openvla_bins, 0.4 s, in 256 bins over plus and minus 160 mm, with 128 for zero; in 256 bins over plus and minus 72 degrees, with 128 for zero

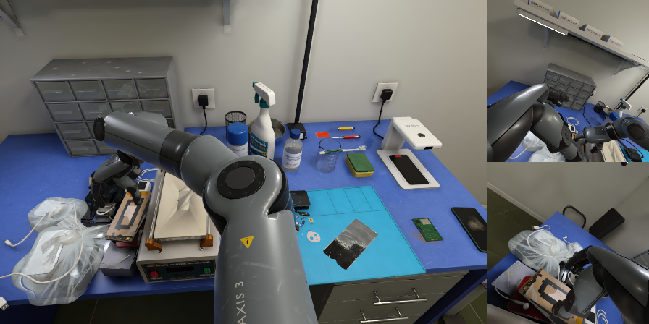R -304 93 689, 0 78 62, -100 -2 4, 69, tips 17 4 124, 27 89 125, 6 90 125, -13 40 67. L -482 -41 451, 79 23 56, 35 58 -74, 96, tips 17 13 122, 29 -106 123, 6 -107 125, -18 -107 121. Camera 659, 1 -75 -66

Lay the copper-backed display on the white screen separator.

125 145 151 128 129 130 186 128 128 128 128 128 128 128 128 128 128 128 128 128 128 128 128 128 128 255 128 128 128 128 128 128 128 128 128 128 128 128
